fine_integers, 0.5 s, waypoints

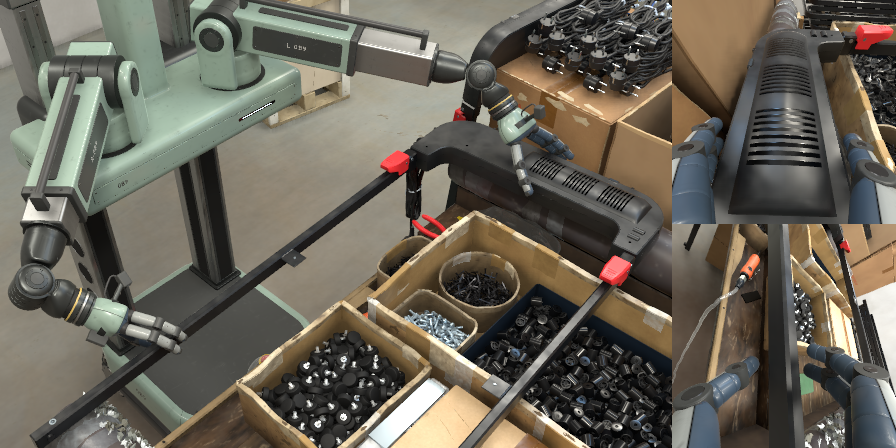R 492 -360 180, 60 55 -57, 68 3 74, 50, tips 0 -36 145, 12 33 146, -12 29 146. L 715 457 206, 75 3 -66, 3 -100 -1, 126, tips 0 75 146, 12 -75 147, -12 -75 146. Camera 1299 -750 1196, -53 53 -66, 72 70 -2
49229,-35973,17988,15778,21203,13511,4964,0,-3605,14509,1151,3256,14627,-1152,2884,14593,71488,45651,20552,-28447,-409,-12860,12610,0,7513,14569,1152,-7454,14664,-1151,-7548,14632

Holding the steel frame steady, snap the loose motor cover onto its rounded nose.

46496,-38445,20844,15797,21202,13511,5557,0,-3768,14527,1152,3600,14605,-1152,3513,14613,68073,45432,27799,-28436,-423,-12835,12610,0,7555,14577,1152,-7389,14692,-1151,-7361,14727
